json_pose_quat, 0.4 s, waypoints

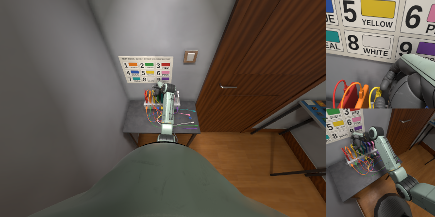R 763 91 950, 8 51 -86, 99 -11 3, 6, tips 22 38 129, 24 74 130, 8 52 87, -13 49 80. Base. Camera 102 2 1644, 58 1 -82, 2 -100 0
{"arm": {"position": [0.763, 0.091, 0.950], "rotation": [0.168, -0.716, -0.645, -0.209], "gripper": 0.006, "thumb": [0.022, 0.038, 0.129], "index": [0.024, 0.074, 0.130], "middle": [0.008, 0.052, 0.087], "ring": [-0.013, 0.049, 0.080]}, "base": [0.000, 0.000, 0.000]}

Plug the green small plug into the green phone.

{"arm": {"position": [0.763, 0.076, 0.964], "rotation": [0.170, -0.713, -0.649, -0.203], "gripper": 0.004, "thumb": [0.022, 0.039, 0.129], "index": [0.024, 0.073, 0.131], "middle": [0.008, 0.052, 0.088]}}
